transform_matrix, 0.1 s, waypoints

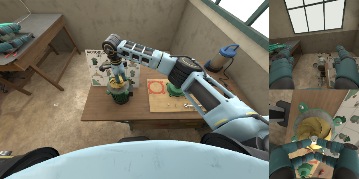R 485 60 235, -1 0 -100, 95 30 -1, 10, tips 19 -13 109, 19 13 109, -19 6 108, -19 -6 108. L 477 426 527, 100 4 -7, 3 -99 -14, 112, tips 19 66 131, 19 -66 131, -19 -66 131, -19 66 131. Base. Camera 122 -3 675, 53 -4 -84, -8 -100 0
right matrix: -0.297 0.955 -0.009 0.485 0.955 0.297 -0.002 0.060 0.001 -0.009 -1.000 0.235; gripper: 0.010; thumb: 0.019 -0.013 0.109; index: 0.019 0.013 0.109; middle: -0.019 0.006 0.108; ring: -0.019 -0.006 0.108
left matrix: 0.077 0.031 0.997 0.477 -0.136 -0.990 0.041 0.426 0.988 -0.138 -0.072 0.527; gripper: 0.112; thumb: 0.019 0.066 0.131; index: 0.019 -0.066 0.131; middle: -0.019 -0.066 0.131; ring: -0.019 0.066 0.131
base: 0.000 0.000 0.000

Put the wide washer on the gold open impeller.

right matrix: -0.298 0.955 -0.002 0.485 0.955 0.298 -0.010 0.061 -0.008 -0.005 -1.000 0.227; gripper: 0.000; thumb: 0.019 -0.010 0.107; index: 0.019 0.009 0.107; middle: -0.019 0.004 0.106; ring: -0.019 -0.004 0.106
left matrix: 0.077 0.031 0.997 0.477 -0.137 -0.990 0.041 0.426 0.988 -0.140 -0.072 0.527
